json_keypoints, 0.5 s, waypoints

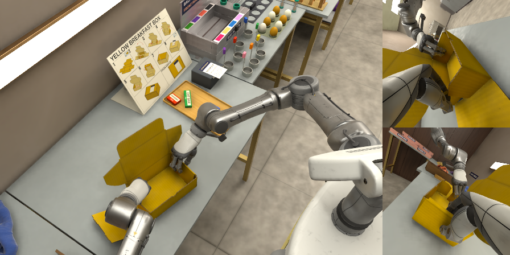R 591 -61 856, 2 22 -98, 13 97 22, 11, tips 17 38 132, 25 65 134, 7 65 134, -11 47 60. L 641 134 851, 50 -4 -87, -7 99 -9, 0, tips 18 -42 122, 20 -55 123, 7 -49 67, -11 -47 60. Base. Camera 108 433 1969, 41 -47 -78, -75 -66 0
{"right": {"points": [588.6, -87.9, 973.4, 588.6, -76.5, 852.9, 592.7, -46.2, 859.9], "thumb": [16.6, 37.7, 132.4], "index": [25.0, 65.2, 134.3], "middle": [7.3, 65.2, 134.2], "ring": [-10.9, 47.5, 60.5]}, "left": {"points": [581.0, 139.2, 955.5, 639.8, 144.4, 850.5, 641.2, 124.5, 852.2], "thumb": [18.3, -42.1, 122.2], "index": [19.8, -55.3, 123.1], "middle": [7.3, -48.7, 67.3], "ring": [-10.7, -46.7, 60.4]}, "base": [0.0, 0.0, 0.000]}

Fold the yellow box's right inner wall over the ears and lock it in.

{"right": {"points": [587.3, -112.9, 968.1, 590.3, -73.2, 854.4, 592.9, -55.1, 862.6], "thumb": [10.2, 61.0, 123.3], "index": [23.3, 53.5, 129.8], "middle": [6.4, 54.9, 129.3], "ring": [-10.8, 47.0, 60.1]}, "left": {"points": [581.2, 139.4, 954.3, 640.1, 144.7, 849.4, 641.5, 124.8, 851.1], "thumb": [19.3, -63.1, 112.1], "index": [23.7, -36.8, 111.0], "ring": [-10.7, -46.8, 60.5]}, "base": [0.0, 0.1, 0.000]}
